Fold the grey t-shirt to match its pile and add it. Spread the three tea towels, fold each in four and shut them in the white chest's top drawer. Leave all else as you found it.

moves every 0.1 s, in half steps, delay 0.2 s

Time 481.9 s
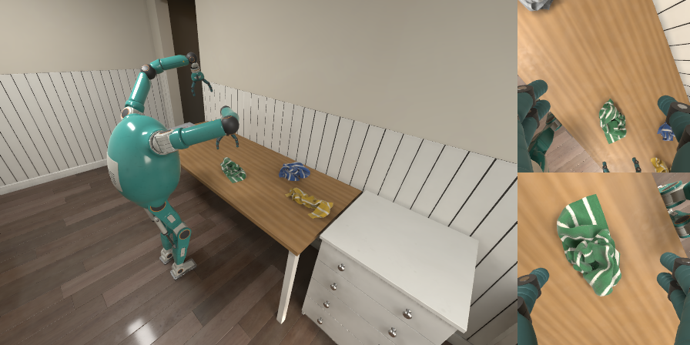C532 R454662584501600500402501481115t500433646i512565647m488564646e470598510 L397595672516597520596480521114t500566645i512435647m488436646e320559637

R505522487500538500500t500503500i500496500 L490528503496494501500t500497500i500505500m500505500
R507522485501538502500t500503500i500495500m500495500 L490528503496494501500t500494500i500505500m500505500
R507526485498538501500t500503500 L490532503497494502500t500493500i500505500m500505500
R506524488500538500500t500503499i500495500m500495500 L488530501497494502500i500505500m500505500
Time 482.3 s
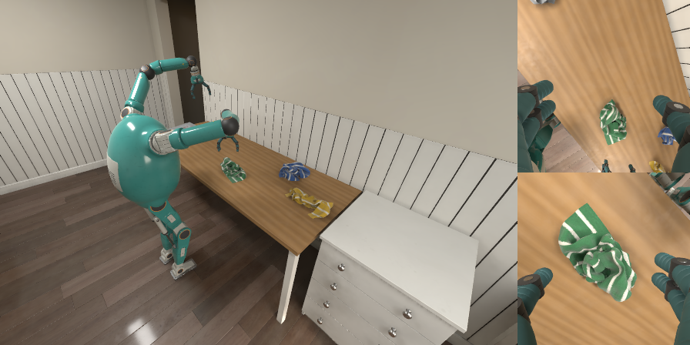C532 R456667581500600500401500511105t500437646i512559647m488559646e470599507 L395601673515597517595481526102t500561646i512441647m488441646e317560638

R507526490500538500500t500503499 L487528502496494501500t500494500i500505500m500505500
R506526488500540500500t500504500i500495500m500496500 L487530502496492501500i500505500m500505500
R507528490500540500500t500504500m500497500 L487532502496492501500t500497500i500505500m500505500
R507528490500538500500t500504500i500495500m500495500 L485532503496494501500t500496500i500505500m500506500
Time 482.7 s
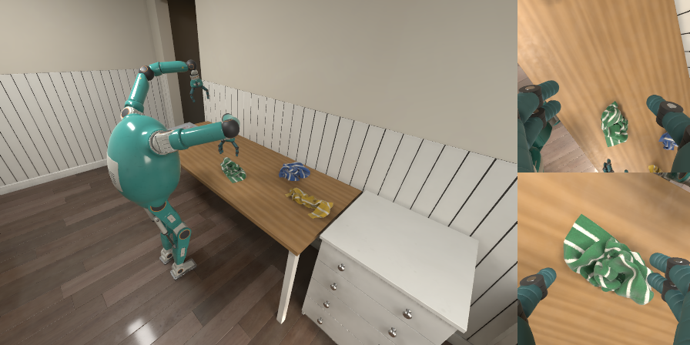C532 R457672579500600500408500539096t500441645i512554647m488554646e471601506 L392608673513598515593483531089t500553646i512447647m488447646e314561640

R507528490500538500500t500504500e501502492 L485532503496494501500t500499500i500505500m500506500
R507528490500538500500t500504500i500495500m500495500 L486532500498494501500t500495500i500505500m500505500
R509530491500540500500t500504500 L484532502497494502500t500498500i500505500m500505500e484502502
R509530491500540500500t500504500i500495500m500495500 L484532502496494501500t500493500i500505500m500505500
